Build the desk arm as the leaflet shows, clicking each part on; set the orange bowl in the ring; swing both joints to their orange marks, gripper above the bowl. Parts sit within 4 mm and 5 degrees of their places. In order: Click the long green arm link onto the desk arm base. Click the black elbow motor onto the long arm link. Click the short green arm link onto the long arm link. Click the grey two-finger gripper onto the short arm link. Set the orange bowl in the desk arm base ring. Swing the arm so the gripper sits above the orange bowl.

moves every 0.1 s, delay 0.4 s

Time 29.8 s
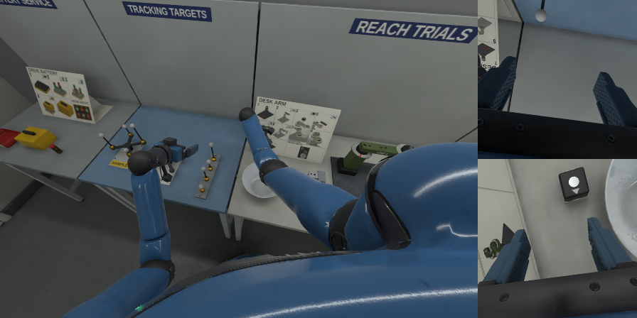C555 R539679389549585483466500406070e530625322 L446636363524557578404500529094e442648252

R513460501503466489500
R513461498504467490500
R513461494505469490500
R513462490506471491500
R513464487506475493500
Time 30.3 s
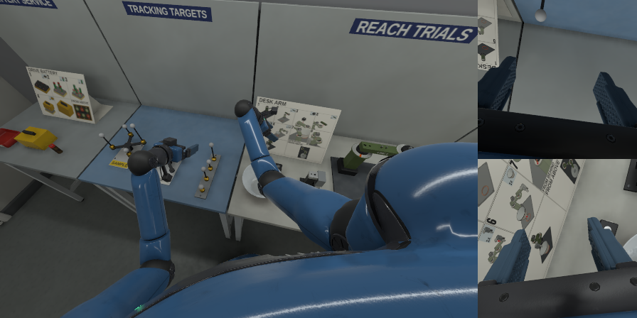C555 R544655397565574518527501404070e530633313 L446636363524557578404500529094e442648252

R512471487505482495500
R509479489503489497500
R505489494501495499500
hold
hold
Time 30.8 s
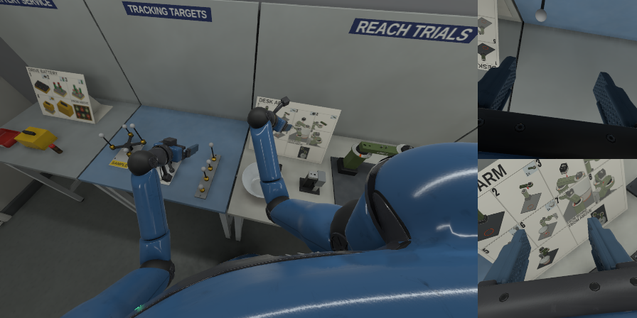C555 R551634393553561559574500433070e537645296 L446636363524557578404500529094e442648252

hold
hold
hold
B500499500
B499495498
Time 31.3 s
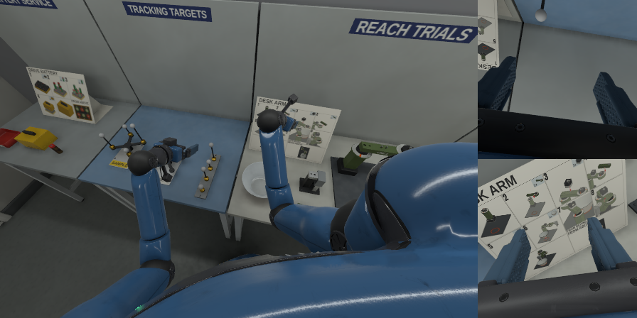C555 R553628390548558566581500441070e539646293 L446636363524557578404500529094e442648252

R500500500 B498489496
B497483494
B496477493
B495472491
B494468489
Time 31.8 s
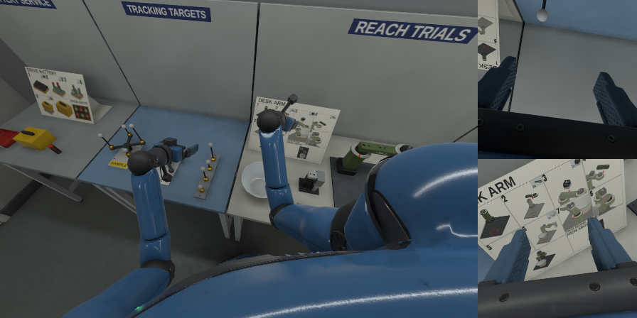C555 R554628390549558566580500441070e539646293 L447636363524557579404500529094e442648252

B493463487
B492459485
B491455484
B491452483
B490449482
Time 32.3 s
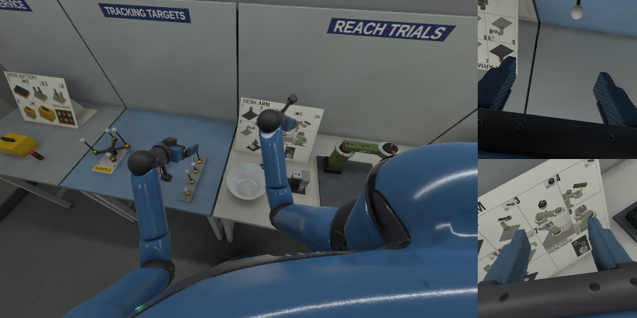C555 R553628390549558565580500441070e537646293 L446636363524557578404500529094e440648252

B490447481
B490446481
B489445481
B489445481
B489445481
